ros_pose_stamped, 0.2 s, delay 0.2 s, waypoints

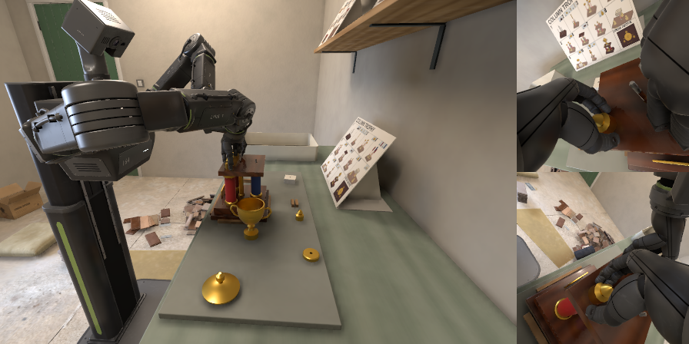R 434 -40 193, 1 -2 -100, -35 94 -3, 30, tips 13 18 104, 20 60 105, 5 61 105, -8 34 55, -18 33 49. L 435 72 192, -2 -2 -100, -86 -51 2, 29, tips 13 -18 104, 20 -60 105, 5 -60 106, -8 -34 55, -17 -33 50. Base. Camera 567 -709 440, -6 93 -37, 100 6 0
right_pose: {position: {x: 0.4344, y: -0.0398, z: 0.1926}, orientation: {x: -0.178, y: 0.984, z: -0.012, w: 0.003}}
right_gripper: {position: 0.0298}
right_thumb: {thumb_x: 0.0126, thumb_y: 0.0181, thumb_z: 0.1041}
right_index: {index_x: 0.0200, index_y: 0.0605, index_z: 0.1051}
right_middle: {middle_x: 0.0054, middle_y: 0.0607, middle_z: 0.1049}
right_ring: {ring_x: -0.0082, ring_y: 0.0336, ring_z: 0.0554}
right_little: {little_x: -0.0178, little_y: 0.0330, little_z: 0.0495}
left_pose: {position: {x: 0.4349, y: 0.0720, z: 0.1923}, orientation: {x: 0.869, y: -0.495, z: -0.003, w: 0.011}}
left_gripper: {position: 0.0289}
left_thumb: {thumb_x: 0.0128, thumb_y: -0.0185, thumb_z: 0.1044}
left_index: {index_x: 0.0200, index_y: -0.0598, index_z: 0.1054}
left_middle: {middle_x: 0.0049, middle_y: -0.0601, middle_z: 0.1056}
left_ring: {ring_x: -0.0078, ring_y: -0.0338, ring_z: 0.0550}
left_little: {little_x: -0.0175, little_y: -0.0330, little_z: 0.0497}
base: {forward: 0.0000, left: 0.0000, turn_left: 0.000}

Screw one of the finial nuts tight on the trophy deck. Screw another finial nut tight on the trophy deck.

right_pose: {position: {x: 0.4343, y: -0.0375, z: 0.1926}, orientation: {x: -0.248, y: 0.969, z: -0.001, w: -0.001}}
right_gripper: {position: 0.0063}
right_thumb: {thumb_x: 0.0137, thumb_y: 0.0329, thumb_z: 0.1011}
right_index: {index_x: 0.0193, index_y: 0.0540, index_z: 0.1039}
right_middle: {middle_x: 0.0054, middle_y: 0.0544, middle_z: 0.1033}
right_ring: {ring_x: -0.0082, ring_y: 0.0336, ring_z: 0.0529}
right_little: {little_x: -0.0175, little_y: 0.0330, little_z: 0.0480}
left_pose: {position: {x: 0.4356, y: 0.0721, z: 0.1942}, orientation: {x: 0.901, y: -0.434, z: -0.001, w: 0.004}}
left_gripper: {position: 0.0055}
left_thumb: {thumb_x: 0.0128, thumb_y: -0.0276, thumb_z: 0.1036}
left_index: {index_x: 0.0200, index_y: -0.0543, index_z: 0.1054}
left_middle: {middle_x: 0.0049, middle_y: -0.0566, middle_z: 0.1049}
left_ring: {ring_x: -0.0079, ring_y: -0.0338, ring_z: 0.0541}
left_little: {little_x: -0.0179, little_y: -0.0332, little_z: 0.0489}
base: {forward: 0.0006, left: -0.0007, turn_left: -0.001}
